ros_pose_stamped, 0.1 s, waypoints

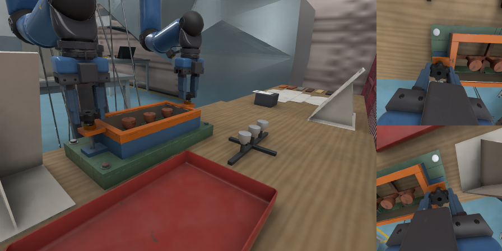R 340 -247 133, 1 0 -100, -20 -98 0, 42. L 368 102 135, 0 0 -100, -23 -97 0, 42. Base. Camera 754 -464 279, -52 78 -36, 82 57 5
right_pose: {position: {x: 0.3396, y: -0.2469, z: 0.1331}, orientation: {x: -0.995, y: 0.100, z: -0.003, w: 0.000}}
right_gripper: {position: 0.0422}
left_pose: {position: {x: 0.3683, y: 0.1020, z: 0.1345}, orientation: {x: -0.993, y: 0.116, z: -0.001, w: 0.001}}
left_gripper: {position: 0.0421}
base: {forward: 0.0000, left: 0.0000, turn_left: 0.000}

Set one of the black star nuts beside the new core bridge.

right_pose: {position: {x: 0.3393, y: -0.2468, z: 0.1333}, orientation: {x: -1.000, y: -0.023, z: -0.004, w: -0.004}}
right_gripper: {position: 0.0329}
left_pose: {position: {x: 0.3704, y: 0.1012, z: 0.1346}, orientation: {x: -1.000, y: -0.020, z: -0.006, w: -0.002}}
left_gripper: {position: 0.0327}
base: {forward: 0.0001, left: 0.0000, turn_left: 0.000}
